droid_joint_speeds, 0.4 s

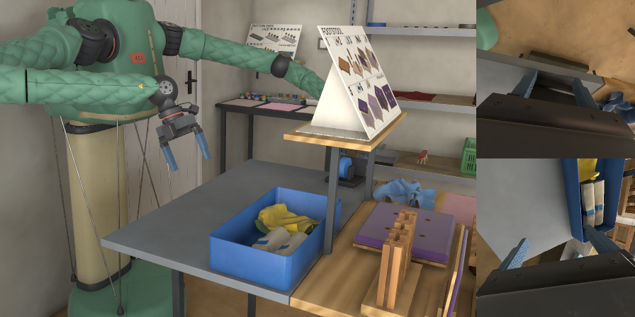R joints 55 79 -67 132 57 -71 -34, 625 -402 1011, 43 0 -90, 90 -1 43, 110. L joints 74 45 -97 71 108 -61 -73, 902 348 821, 0 -37 -93, 100 -1 0, 70. Torso joints 762. Base. Camera 1311 -1423 1385, -44 85 -28, 88 47 2

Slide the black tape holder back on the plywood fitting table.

[0.00, -0.01, 0.00, -0.01, 0.00, 0.00, 0.00, 0.00, -0.01, -0.01, 0.00, -0.01, 0.00, 0.00, -0.01, 0.37, 0.000, 0.000, 0.000, 0.000]
